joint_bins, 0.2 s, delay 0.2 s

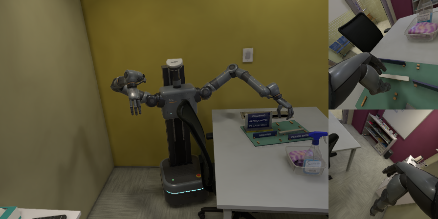R joints 22 122 14 113 115 -76 34, 481 -330 1111, 0 0 -100, 100 0 0, 96, tips 17 -13 122, 29 106 123, 6 107 125, -18 107 121. L joints 33 127 -58 98 102 -35 43, 449 691 881, 7 -6 -100, -72 -69 -1, 36, tips 17 -21 124, 26 -73 125, 6 -73 125, -15 -73 121. Torso joints 456. Base. Camera 1985 -307 1722, -92 9 -39, 13 99 -9

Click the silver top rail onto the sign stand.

128 128 128 128 128 128 128 255 128 128 128 128 128 128 128 128 128 128 128 128 141 110 123 98 160 114 66 95 128 128 128 128 128 128 128 128 128 128 128 128 128 128 128 128
